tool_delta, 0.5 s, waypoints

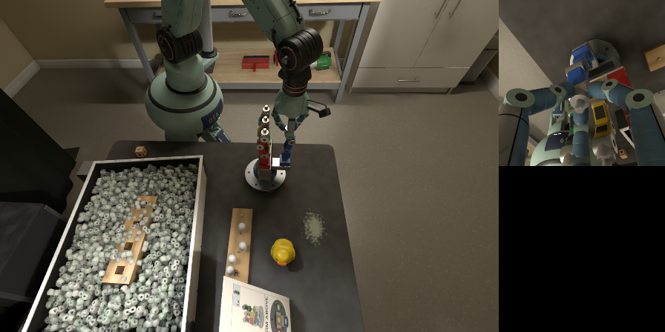R 91 541 525, -1 100 6, -89 2 -45, 18, tips 0 -18 146, 15 8 145, -15 8 146. Base. Camera 802, -4 81 59, 100 5 0

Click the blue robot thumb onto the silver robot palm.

R500500508500500500486t499509496i494495496m509493495 B500499500
